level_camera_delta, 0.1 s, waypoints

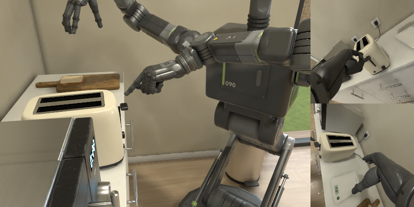R -235 170 907, 0 100 0, -62 0 -78, 96, tips 15 -12 123, 21 106 124, 4 106 125, -13 107 122, -28 104 102. L -28 335 685, -36 93 -8, 91 37 21, 0, tips 33 -78 95, 28 -106 124, 5 -40 64, -10 -37 58, -22 -37 54. Camera 518, 0 46 89, 100 1 0

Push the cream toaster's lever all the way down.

R500500500500500500500 L498515499t500499499i500496498m500500500r500500500l500501501
